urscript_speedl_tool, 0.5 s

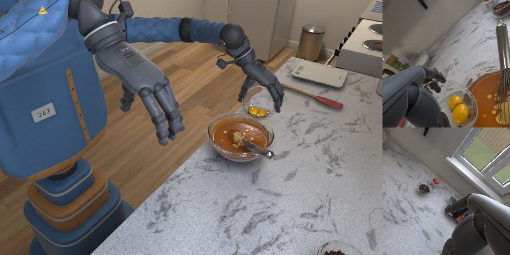R -75 314 433, 0 100 0, 82 0 -57, 96, tips 17 -13 122, 29 106 124, 6 107 125, -18 107 121. L 208 509 780, 3 100 7, -91 0 42, 96, tips 17 8 123, 30 -112 119, 6 -104 126, -18 -105 121. Camera 659, 0 62 79, 100 0 0

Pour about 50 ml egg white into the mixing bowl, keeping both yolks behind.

speedl(in_tool([0.000, 0.000, 0.000, 0.00, 0.00, 0.00]), a=5) # right
rq_move(0) # right
set_thumb([0.000, 0.000, 0.000]) # right
set_index([0.000, 0.000, 0.000]) # right
set_middle([0.000, 0.000, 0.000]) # right
set_ring([0.000, 0.000, 0.000]) # right
speedl(in_tool([-0.009, 0.001, 0.001, -0.01, 0.18, -0.03]), a=5) # left
rq_move(31) # left
set_thumb([0.000, 0.000, 0.000]) # left
set_index([0.000, 0.000, 0.000]) # left
set_middle([0.000, 0.000, 0.000]) # left
set_ring([0.000, 0.000, 0.000]) # left
